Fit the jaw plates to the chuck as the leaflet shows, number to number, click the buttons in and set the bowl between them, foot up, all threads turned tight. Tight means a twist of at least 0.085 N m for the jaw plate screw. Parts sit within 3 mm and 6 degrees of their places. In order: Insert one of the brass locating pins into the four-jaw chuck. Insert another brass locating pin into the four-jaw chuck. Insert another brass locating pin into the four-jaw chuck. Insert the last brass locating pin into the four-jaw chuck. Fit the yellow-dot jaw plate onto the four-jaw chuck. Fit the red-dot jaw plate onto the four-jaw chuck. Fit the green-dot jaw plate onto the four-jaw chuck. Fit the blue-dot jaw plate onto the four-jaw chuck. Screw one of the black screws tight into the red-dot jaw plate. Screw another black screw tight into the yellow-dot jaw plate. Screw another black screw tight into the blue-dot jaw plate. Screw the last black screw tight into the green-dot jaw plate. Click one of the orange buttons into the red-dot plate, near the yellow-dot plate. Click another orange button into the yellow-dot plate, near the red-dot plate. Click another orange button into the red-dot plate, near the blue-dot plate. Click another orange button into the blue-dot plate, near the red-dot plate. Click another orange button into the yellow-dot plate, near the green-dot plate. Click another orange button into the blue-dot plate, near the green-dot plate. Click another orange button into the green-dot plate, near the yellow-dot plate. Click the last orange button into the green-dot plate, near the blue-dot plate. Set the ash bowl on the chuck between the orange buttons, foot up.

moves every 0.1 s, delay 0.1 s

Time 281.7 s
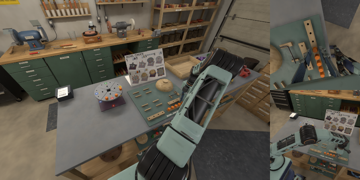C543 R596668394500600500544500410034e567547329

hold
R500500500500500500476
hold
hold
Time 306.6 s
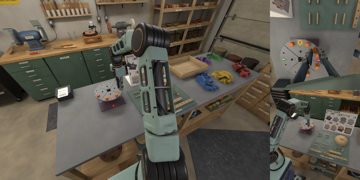C543 R467637404501600499568499426021e507531335

R439499510500496501500e465528514
R438499509500495500500e461533512
R439500509501495500500
R444500509501496501500
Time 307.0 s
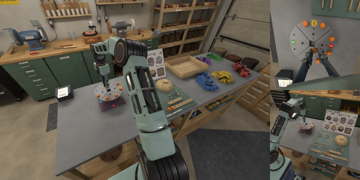C543 R440636409501600499573499431021e491544341

R458499507
R473499505501499501500
R487498503501499501500
hold
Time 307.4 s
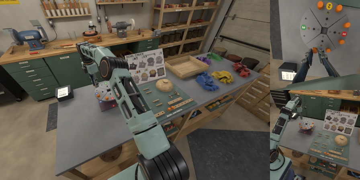C543 R421636411500600499575499434021e476560343

hold
hold
hold
hold
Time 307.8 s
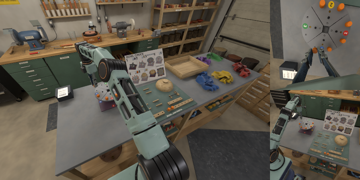C543 R420636412500600500576500435021e475560343

hold
R500509501
R500518501
R500522501
R500519501
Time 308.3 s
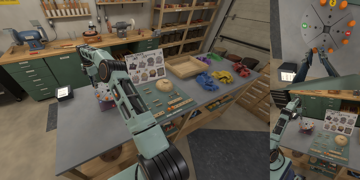C543 R420641412500600500576500435021e475562343

R500515500
R500512500
R500506500
hold
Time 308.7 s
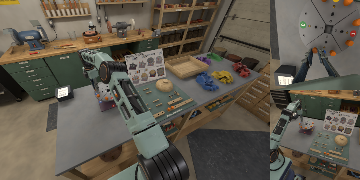C543 R420647412500600500576500435021e475564344

hold
R500506500
R500510500
R500514500
R500518500
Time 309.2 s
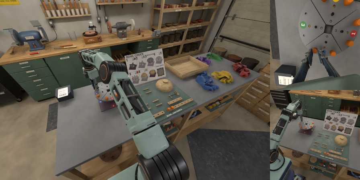C543 R420647413499600501576501435021e475563345

hold
R499516500
R499508500
R500500500
